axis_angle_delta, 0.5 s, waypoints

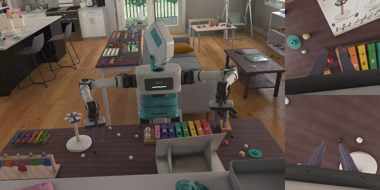R 455 -426 836, 1 1 -100, 19 -98 -1, 41. L 495 350 934, 1 0 -100, -16 -99 0, 37. Base. Camera 1806 -52 1830, -89 -4 -45, -1 100 -7

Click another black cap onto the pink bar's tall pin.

right position: 0.8 -3.5 -4.0; rotation: -0.64 0.77 0.05 0.8
left position: 0.0 0.0 0.0
base: 0.0 0.0 0.0
